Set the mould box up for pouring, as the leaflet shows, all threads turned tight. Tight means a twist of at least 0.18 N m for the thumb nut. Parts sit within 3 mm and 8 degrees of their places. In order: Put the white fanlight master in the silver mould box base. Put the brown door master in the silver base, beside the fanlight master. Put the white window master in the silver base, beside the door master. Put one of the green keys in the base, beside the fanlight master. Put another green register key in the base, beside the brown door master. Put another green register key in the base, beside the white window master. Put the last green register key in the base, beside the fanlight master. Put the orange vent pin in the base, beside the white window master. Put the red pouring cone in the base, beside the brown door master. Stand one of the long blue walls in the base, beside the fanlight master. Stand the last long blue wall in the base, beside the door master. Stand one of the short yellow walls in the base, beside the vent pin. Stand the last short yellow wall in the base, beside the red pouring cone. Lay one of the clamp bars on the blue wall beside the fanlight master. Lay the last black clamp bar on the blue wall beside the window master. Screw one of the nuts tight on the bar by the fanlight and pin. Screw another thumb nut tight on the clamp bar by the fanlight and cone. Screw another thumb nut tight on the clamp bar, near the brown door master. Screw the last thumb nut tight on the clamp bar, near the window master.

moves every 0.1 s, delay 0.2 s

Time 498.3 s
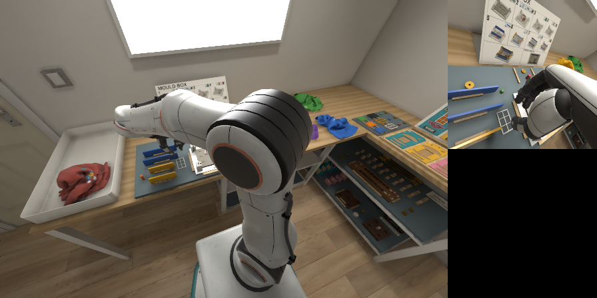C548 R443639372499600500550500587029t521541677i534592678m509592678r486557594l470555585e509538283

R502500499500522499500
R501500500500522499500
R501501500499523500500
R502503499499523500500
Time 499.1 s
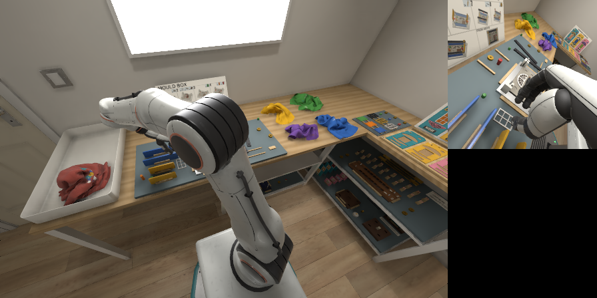C548 R444643372500600500594500535029t521541677i534592678m509592678r486557594l470555585e493546296

R501521500
R501512500
hold
hold
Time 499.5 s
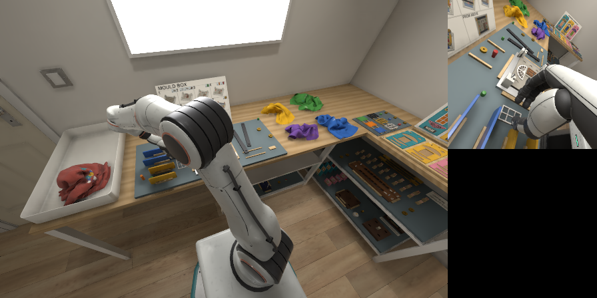C548 R444651372501600500595500530029t521541677i534592678m509592678r486557594l470555585e489549299

hold
hold
R503504501500498500500
R505511504500496501500
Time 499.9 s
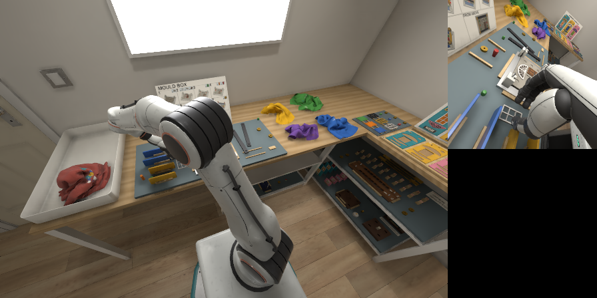C548 R444651372500600500595500530029t521541677i534592678m509592678r486557594l470555585e490549299

R505517503500496501500
R503519502
R501517500501499500500
R501512500
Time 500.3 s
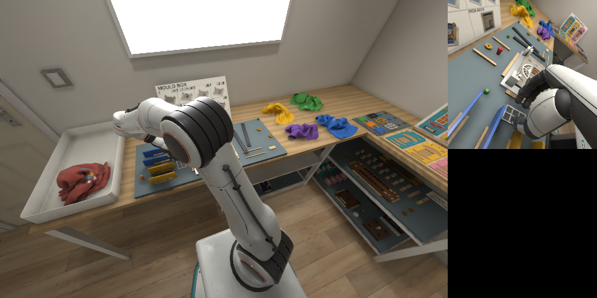C548 R445658373500600499594500534029t521541677i534592678m509592678r486557594l470555585e489550300

R501506499
hold
hold
Rt500503500i500498500m500498500
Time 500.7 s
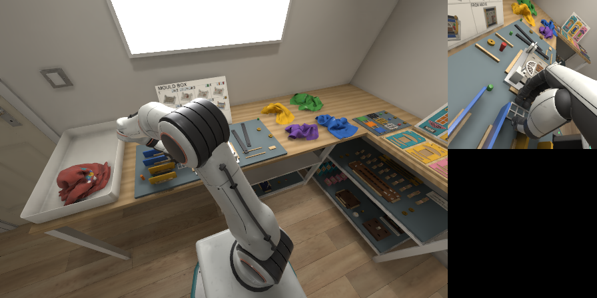C548 R445661373500600500594500535029t521542677i534592678m509592678r486557594l470555585e488550301

Rt500505500i500495500m500496500
Rm500496500
Rt500505500i499495500m500495500
Rt500499500i499495500m501500500
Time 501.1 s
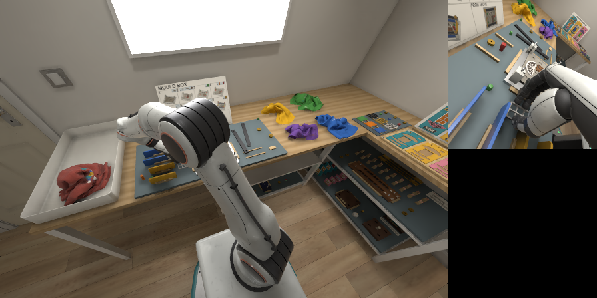C548 R445661373500600500594500535022t521545677i534588678m509589678r486557594l470555585e488550301

Ri500495500
Ri500495500
Rt500501500i501500500
Rt501505499i500499499m499497499r500500499l500500499
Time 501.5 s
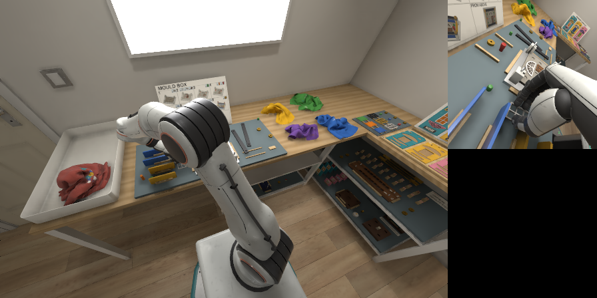C548 R445661373500600500594500535020t521544677i534582678m510589678r486557594l470555585e488550301

Rt501510498i499497499m499495499r500500496l500500497
Rt501512497i499495498m499494498l501500496
Rr500500496l501501496
Rr500500496l501501496
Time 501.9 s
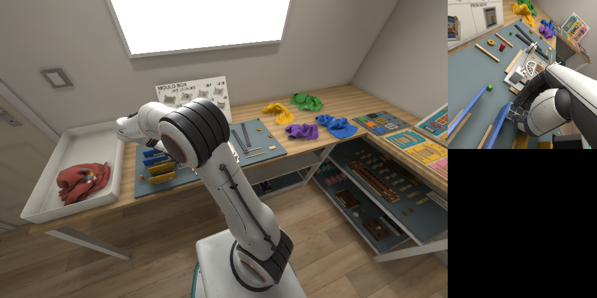C548 R445661373500600500594500535019t521545677i534583678m509588678r486557591l470555582e488550301

Rr500500496l501501496
Rr499501496
R501498499r499501496l500501497
R502487499
